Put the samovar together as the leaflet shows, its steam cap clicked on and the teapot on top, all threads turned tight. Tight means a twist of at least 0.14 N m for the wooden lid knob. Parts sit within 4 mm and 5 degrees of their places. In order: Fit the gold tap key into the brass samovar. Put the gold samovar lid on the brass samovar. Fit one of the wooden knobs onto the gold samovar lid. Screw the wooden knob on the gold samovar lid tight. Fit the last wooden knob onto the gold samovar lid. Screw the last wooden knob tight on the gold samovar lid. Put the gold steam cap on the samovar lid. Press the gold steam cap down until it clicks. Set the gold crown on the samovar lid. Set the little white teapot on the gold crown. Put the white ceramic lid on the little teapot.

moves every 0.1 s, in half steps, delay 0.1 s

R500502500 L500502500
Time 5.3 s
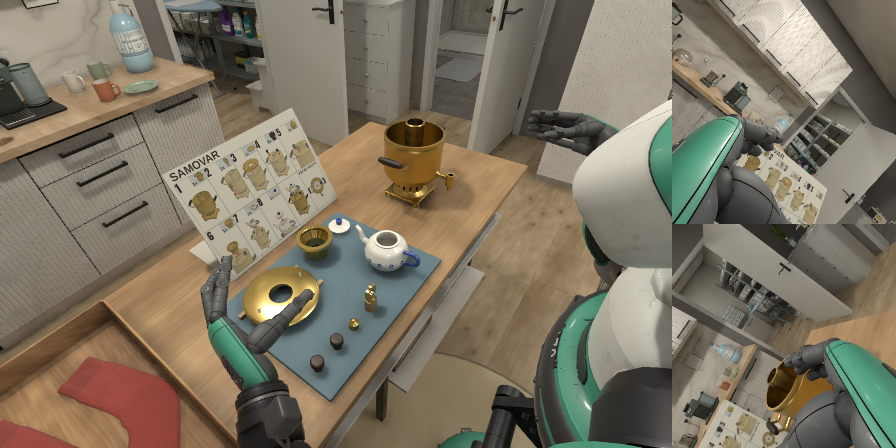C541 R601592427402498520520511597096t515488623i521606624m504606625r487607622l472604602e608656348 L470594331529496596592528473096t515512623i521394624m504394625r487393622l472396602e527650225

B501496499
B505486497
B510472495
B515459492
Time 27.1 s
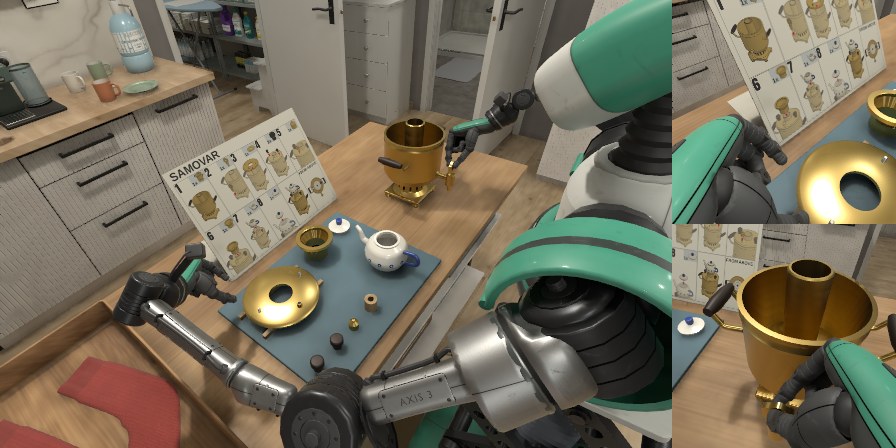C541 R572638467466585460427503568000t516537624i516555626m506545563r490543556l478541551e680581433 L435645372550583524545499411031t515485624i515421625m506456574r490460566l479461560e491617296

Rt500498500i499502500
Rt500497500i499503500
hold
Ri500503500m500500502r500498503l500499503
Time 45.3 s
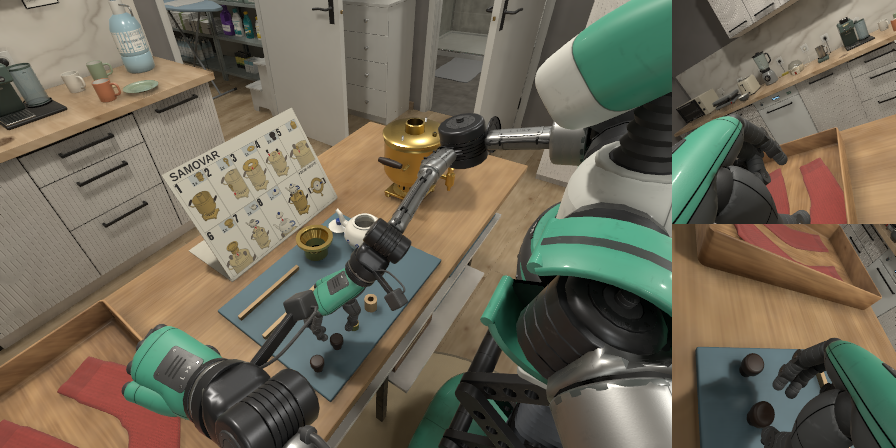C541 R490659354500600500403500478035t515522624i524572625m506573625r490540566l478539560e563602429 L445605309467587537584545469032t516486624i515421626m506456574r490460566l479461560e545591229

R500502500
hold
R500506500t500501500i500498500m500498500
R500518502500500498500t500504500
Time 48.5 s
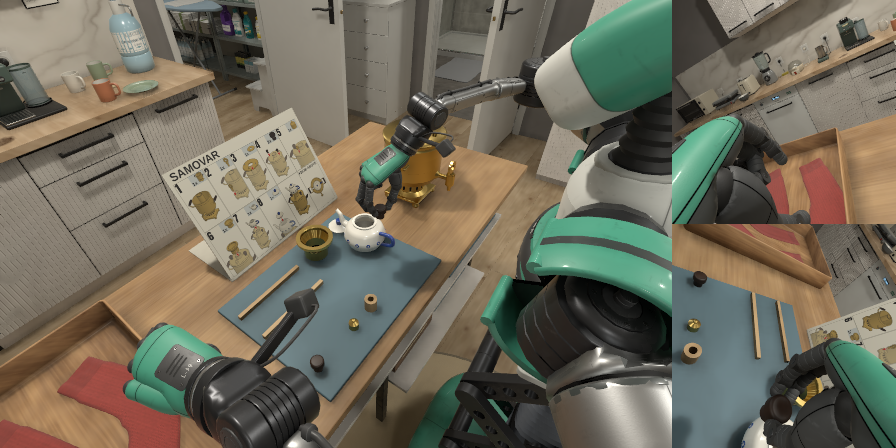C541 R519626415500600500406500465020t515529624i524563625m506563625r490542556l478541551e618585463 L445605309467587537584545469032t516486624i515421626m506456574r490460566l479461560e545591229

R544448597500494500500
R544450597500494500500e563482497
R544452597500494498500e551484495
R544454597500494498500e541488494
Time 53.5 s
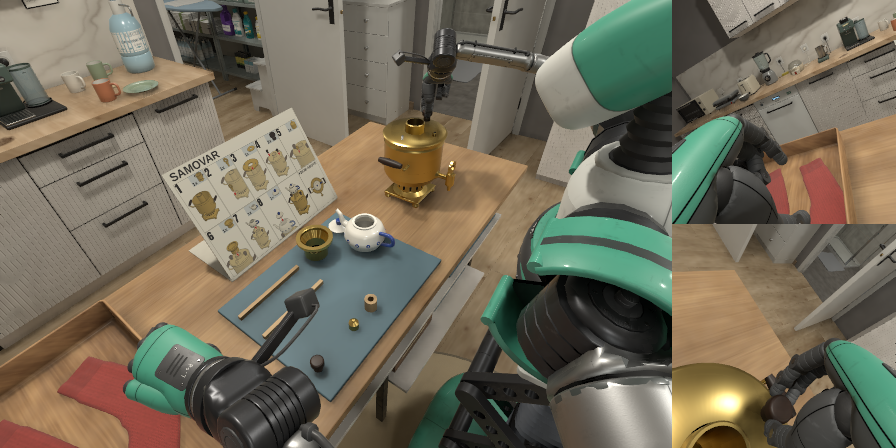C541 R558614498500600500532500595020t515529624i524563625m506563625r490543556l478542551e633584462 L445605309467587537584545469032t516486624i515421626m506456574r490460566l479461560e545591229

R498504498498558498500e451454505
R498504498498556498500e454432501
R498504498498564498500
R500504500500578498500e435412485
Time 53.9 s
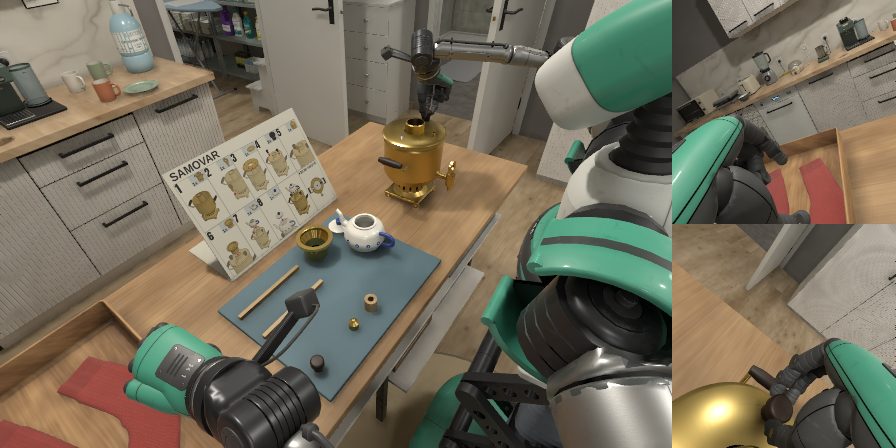C541 R558614498500600499568500574019t515529624i524563625m506564625r490543556l478542551e623573463 L446605309467587537584545469032t516486624i515421626m506456574r490460566l479461560e545591229

R500504500500590498500e426412478
R500504502500602500500e415422471
R500504502500596500500t502509498i499496499m500495498e417448471
R500500502500560500500t500502500i500499500m500499500
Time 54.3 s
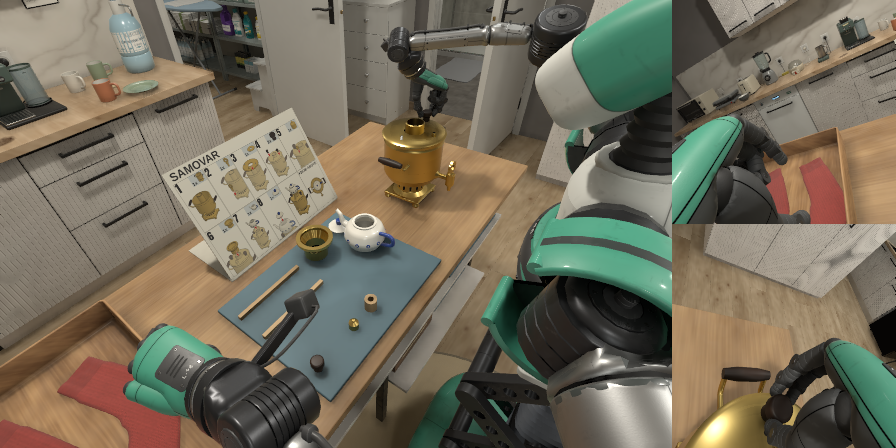C541 R558614498500600500599500517020t515529624i524563625m506564625r490543556l478542551e607559458 L445605309467587537584545469032t516486624i515421626m506456574r490460566l479461560e545591229

Rt500499500i500501500m500501500
R502502498498504500500t500499500i500502500m500501500
Rt500498500i500502500m500502500
Rt500498500i500503500m500503500
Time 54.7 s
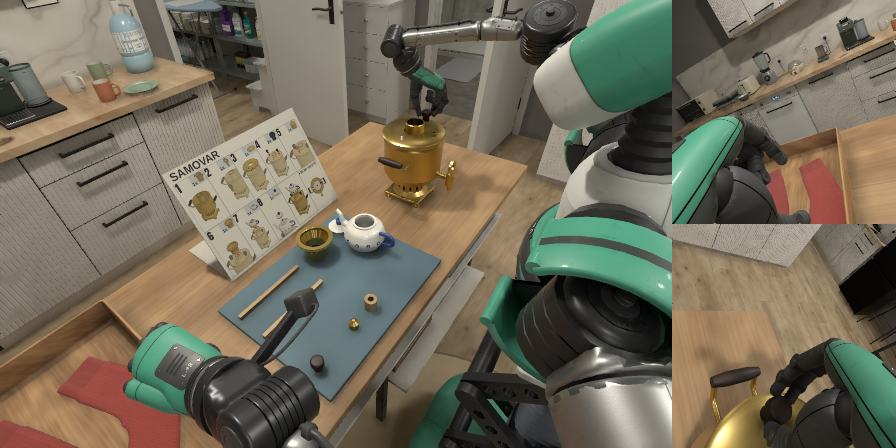C541 R558614498501600500600500506024t515526624i524565626m506565625r490543556l478542551e605558457 L445605309467587537584545469032t516486624i515421626m506456574r490460566l479461560e545591229

hold
Ri500502500r500500501l500500501
R500504500500486500500i500502500m500501500r500499504l501498503
R502502500500446500500r500497505l501497504e538478498
R502500500500406502500r500498506l501499503
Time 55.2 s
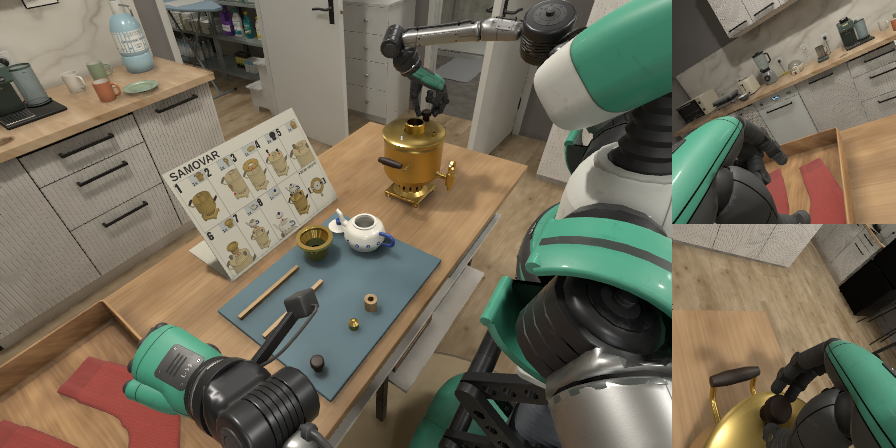C541 R558614498501600499599499513028t514525624i524568626m506568625r490542558l478541553e608557457 L445605309467587537584545469032t516486624i515421626m506456574r490460566l479461560e545591229

R502496498500388500500t501500500r500500504l500500502
R500498498500384500500m501500500r500500504l500500502
R498500498500384500500r500500502e608534509
R498502498500384502500r500500502l500500502e614564510
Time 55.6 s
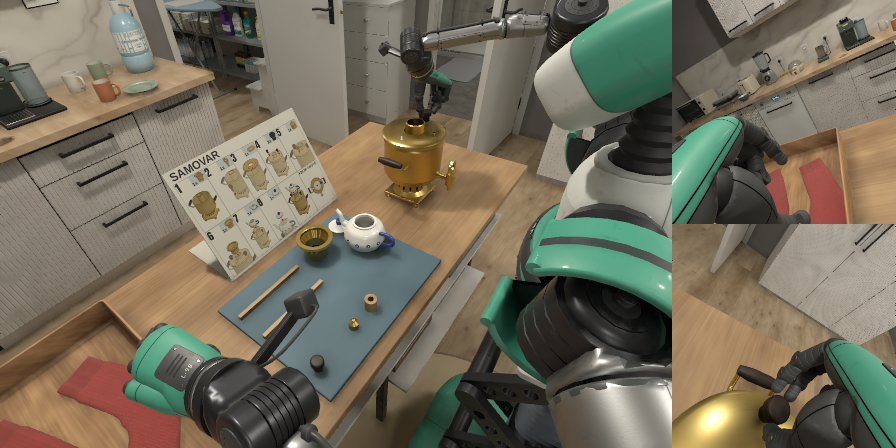C541 R558614498501600499561500579029t515525624i524569626m506568625r490540564l478540556e627558459 L445605309467587537584545469032t516486624i515421626m506456574r490460566l479461560e545591229

R502504500500386500500r500500502
R504502500500386500500l501500502
R502502500500384500500
R502502500500384502500
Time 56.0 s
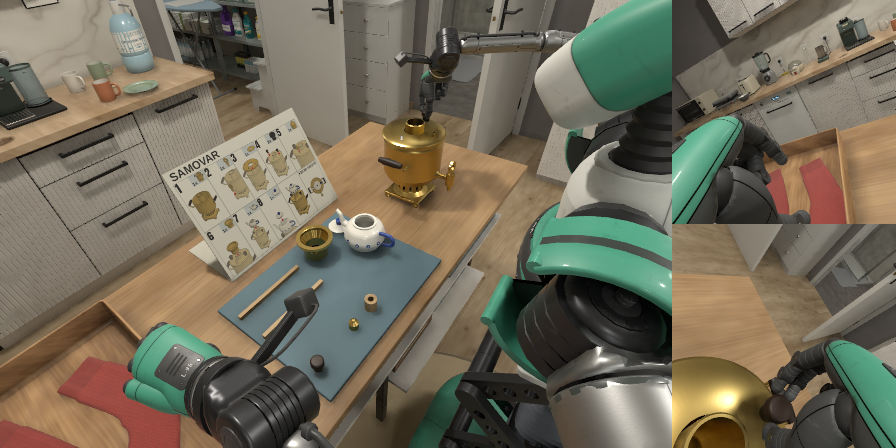C541 R558614498501600499486501599029t515525624i524569626m507568625r490540566l478540558e647572457 L445605309467587537584545469032t516486624i515421626m506456574r490460566l479461560e545591229

R502504500500384502500l500499501
R504504502500386502500
R502504504498388502500
R502504504498388500500
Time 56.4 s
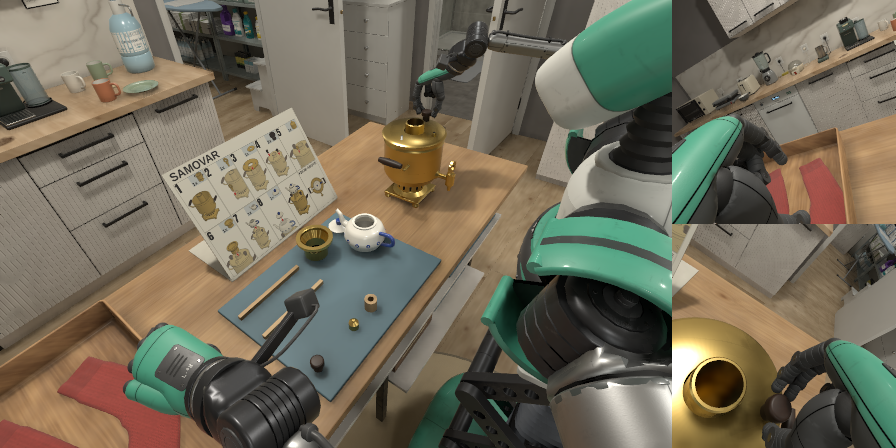C541 R558614498501600500419501558029t515525624i524569626m507568625r490540566l478539559e656579454 L445605309467587537584545469032t516486624i515421626m506456574r490460566l479461560e545591229

R500504502498388500500
R500504502498388502500t500502500i500496500m500497500
R498504502498388502500t500504500i500494500m500495500
R498506502498392502500t500504500m500499500
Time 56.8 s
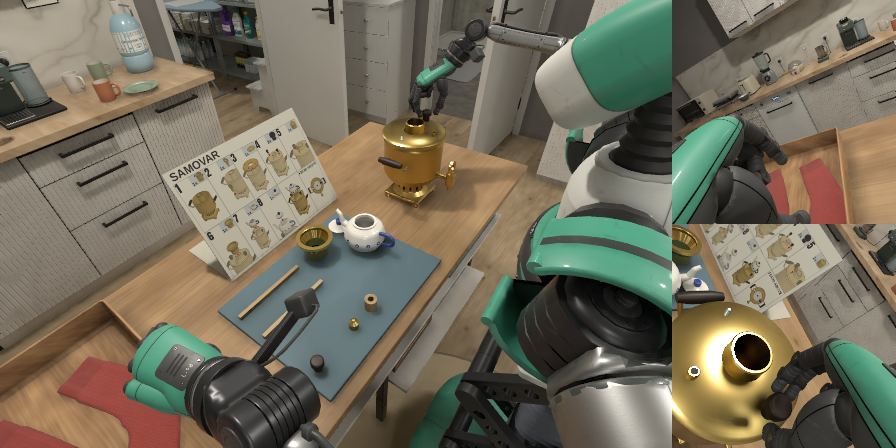C541 R558614498501600500401501485027t515526624i524567626m507567626r490540566l478539559e647575458 L445605309467587537584545469032t516486624i515421626m506456574r490460566l479461560e545591229

R498504500500428502500t500504501i499500500m500501500e434476517
Rt500502499i499497499m500498499
Rt500508498i499495499m499494499r500500498l501501499
R502502500500500500500t501512496i499491498m499492498r500500497l501501497
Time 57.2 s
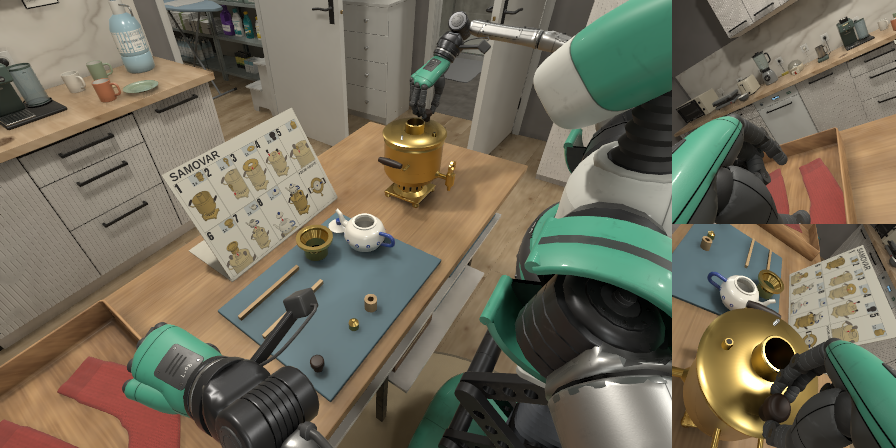C541 R558614498500600499416500446022t515528625i524566626m507565625r490540566l478539559e638572460 L445605309467587537584545469032t516486624i515421626m506456574r490460566l479461560e545591229

Rt501511497i499492498m500495498
Rt501510498r500500497l501500497
R500502500m500496499r500500497
R500502500500524498500l500500498
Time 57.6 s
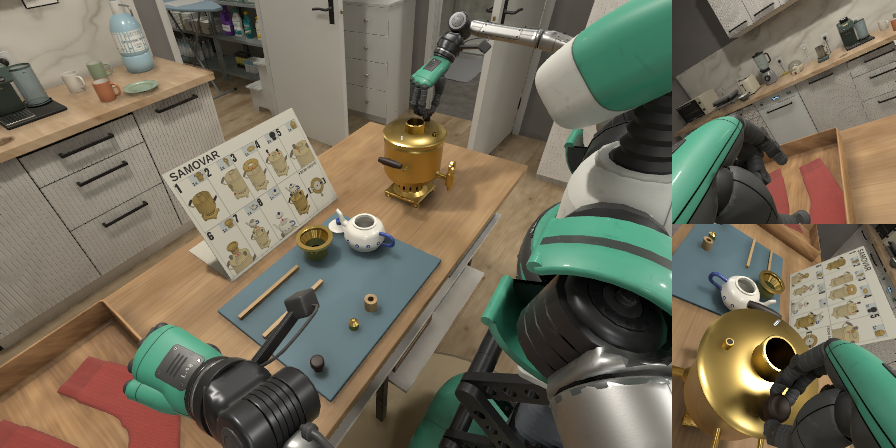C541 R558614499500600499416499446020t515528624i524564626m506563625r490540562l479540556e638572460 L445605309467587537584545469032t516486624i515421626m506456574r490460566l479461560e545591229

R502504500500568496500r500500497l500500498
R502504500500600498500
R502504500502612500500t501511497r500501497l500501498
R500504500502612500500t502513496i499492498m500495498l500501498
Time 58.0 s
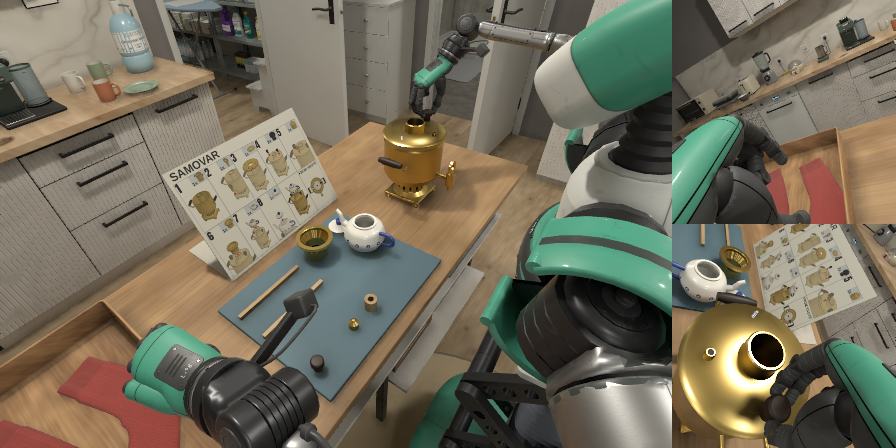C541 R558614498502600499400501492020t514528624i524564626m506563625r490540559l479540554e651576457 L445605309467587537584545469032t516486624i515421626m506456574r490460566l479461560e545591229

R500504500500610502500t502514496m500494498r500501498
R498504500500612502500r500501498l500501499
R498504498500614500500t503514496l500501499
R498504498500616498500r499501499e466472513
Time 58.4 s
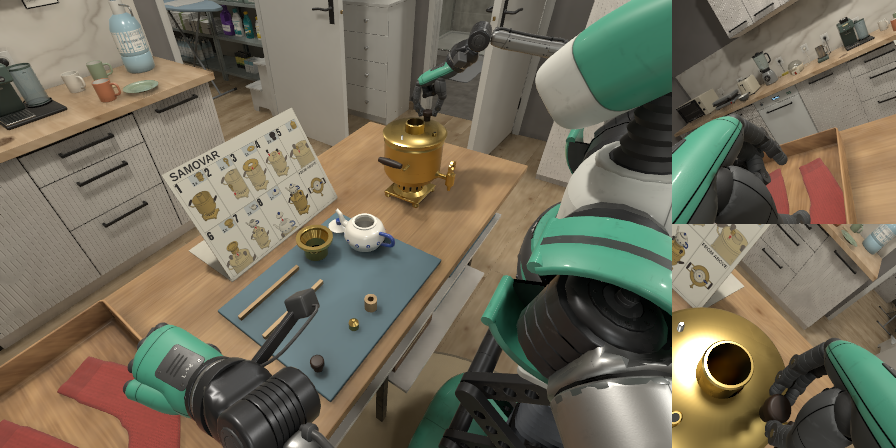C541 R558614498500600498423501564019t514529624i524563626m506563625r490541557l478541552e655579455 L446605309467587537584545469032t516486624i515421626m506456574r490460566l479461560e545591229

R498504500500616500500
R498504500500618498500e423440522
R498504500500618498500
R498504500500618496500
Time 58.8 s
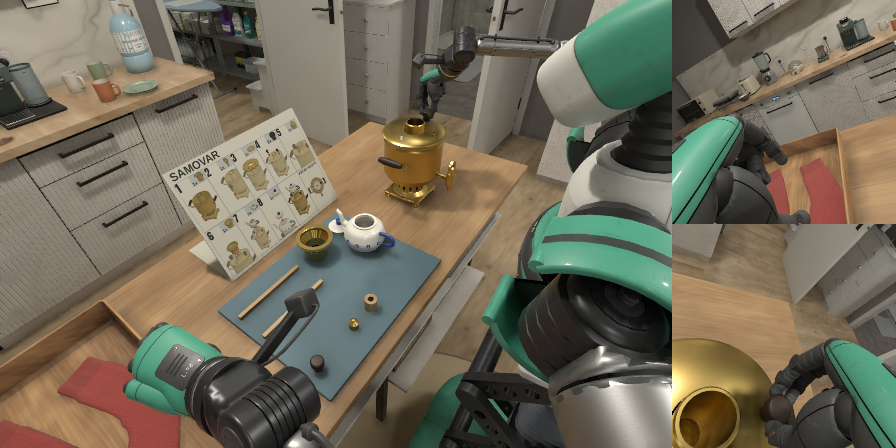C541 R558614498499600498492502600019t514529624i524563626m506563625r490542556l478542551e642570459 L446605309467587537584545469032t516486624i515421626m506456574r490460566l479461560e545591229

R498504500500618498500e390450511
R498504500498618498500t505515496r500501499
R498504500498618498500
R498504500498616498500e396484495
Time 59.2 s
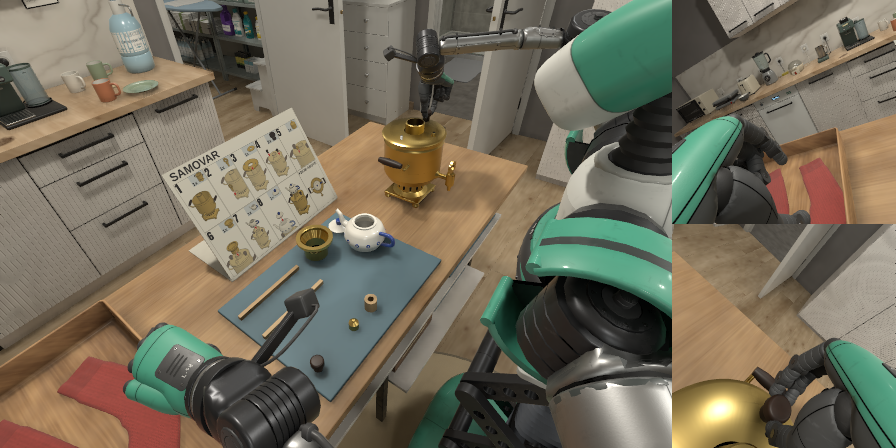C541 R558614498499600500567501574019t514529624i524563626m506563625r490542556l478542551e622563460 L445605309467587537584545469032t516486624i515421626m506456574r490460566l479461560e545591229

R498506500498616498500e401468482
R498504500498600498500t503509498i499495499m500497499e412462475
R498502500498560500500t500502500i500499500m500499500
R500502500498522500500t500499500i500501500m500501500
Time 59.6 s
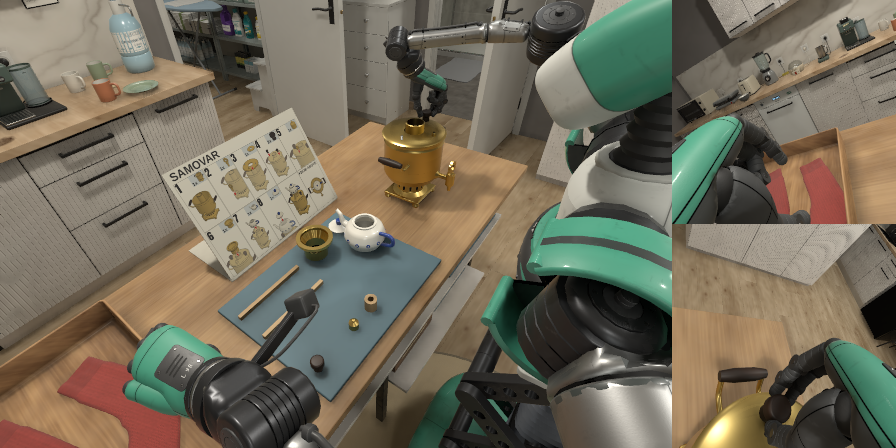C541 R558614498500600501599500511020t514528624i524564626m506563625r490543556l478542551e606558457 L445605309467587537584545469032t516486624i515421626m506456574r490460566l479461560e545591229

Rt500498500i500501500m500501500
Rt500498500i500502500m500502500
Rt501498500i500503500m500503500
R498502500t501497500i500503500m500503500
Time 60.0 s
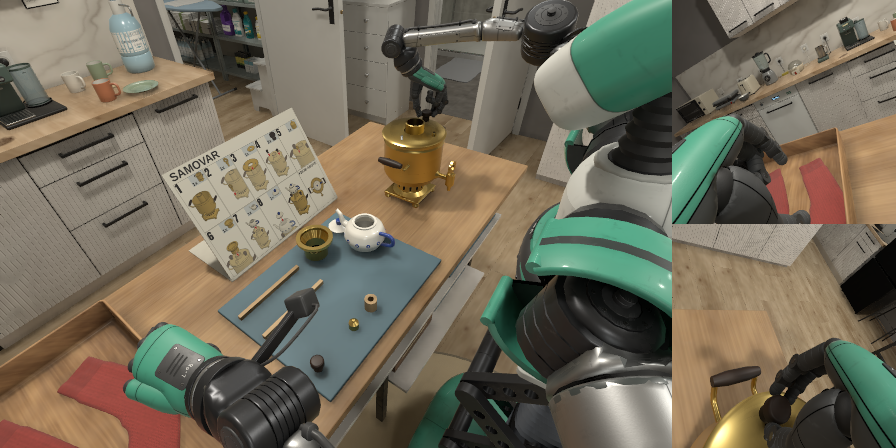C541 R558614498500600500600500507025t514526624i525565626m506565625r490543556l478542551e606558457 L445605309467587537584545469032t516486624i515421626m506456574r490460566l479461560e545591229

Ri500503500m500503500r500500501
Rt501500500r500499502l500499501
Ri499501500r500498506l501498505
R502502500500484500500m500501500r500499504l500499504
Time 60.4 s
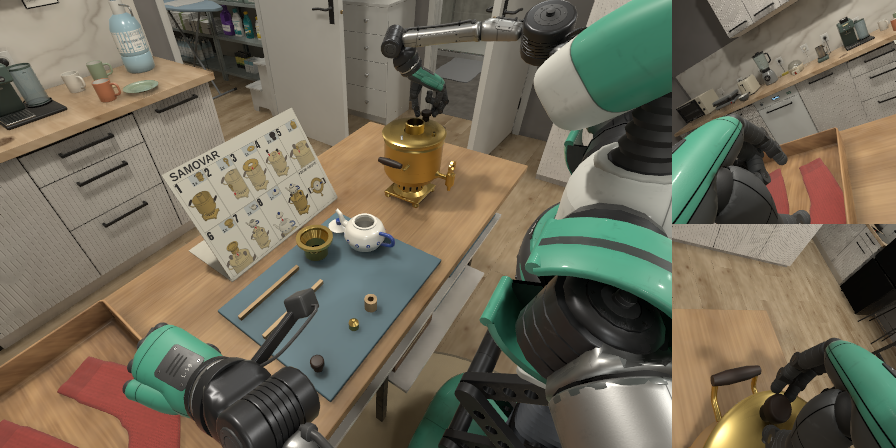C541 R558614498500600500600500507030t515524624i525569626m506568625r490542557l478541552e605558457 L445605309467587537584545469032t516486624i515421626m506456574r490460566l479461560e545591229

R502500500500442500500r500499506l501498504e540480500
R502500500500404500500r500499505l501498503
R500498498500386500500l501499503e590482502
R500500498500384500500r500500502
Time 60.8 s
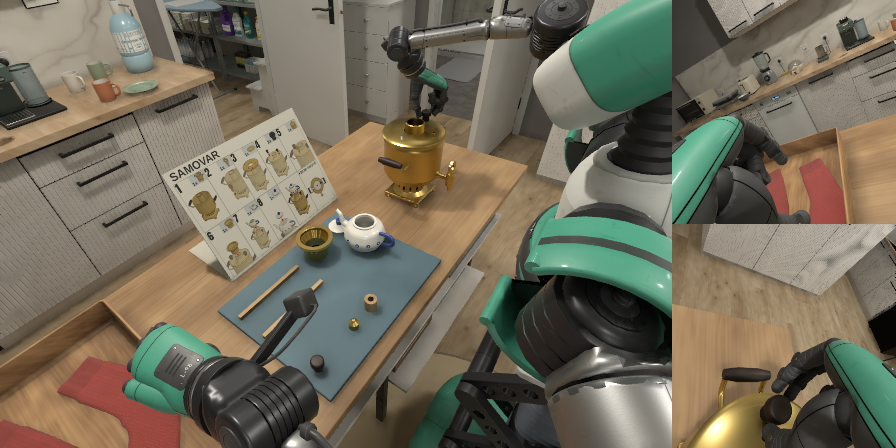C541 R558614498500600499587500550029t515524624i524569626m506569626r490540564l479538557e617556458 L445605309467587537584545469032t516486624i515421626m506456574r490460566l479461560e545591229

R498500498500384502500r500500501e608536509
R498502498500384502500l500501501e614568510
R502502500500386500500
R504502500500386500500
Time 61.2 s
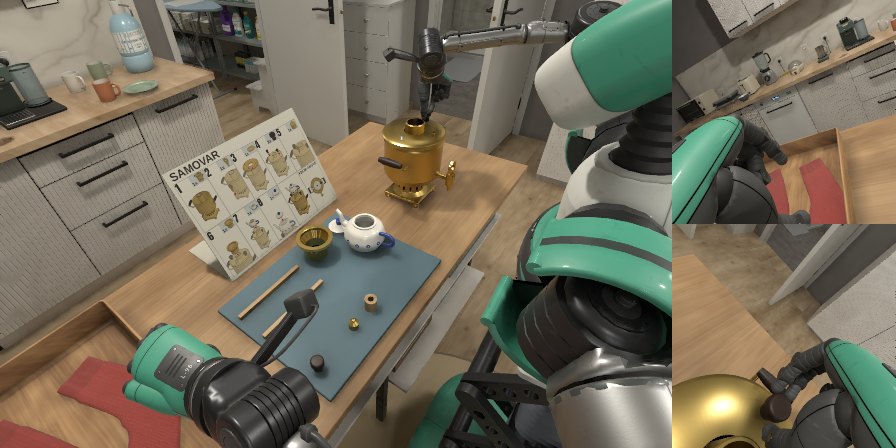C541 R557614498500600498523502597029t515524624i524569626m506569626r490540566l479539559e638566459 L445605309467587537584545469032t516486624i515421626m506456574r490460566l479461560e545591229

R502502500500384500500
R502502500500384502500
R502502500500384502500
R504502502500386502500
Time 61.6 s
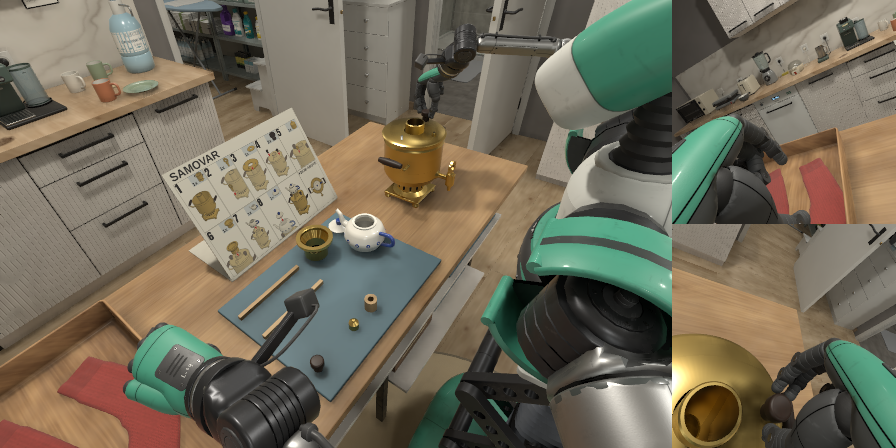C541 R557614497501600499446502584029t515524624i524569626m506569626r490540566l479539559e654577455 L445605309467587537584545469032t516486624i515421626m506456574r490460566l479461560e545591229

R502504502498388502500
R502504504498390502500
R500504504498390502500
R500506502498388500500t500504500i500494500m500496500e444466520
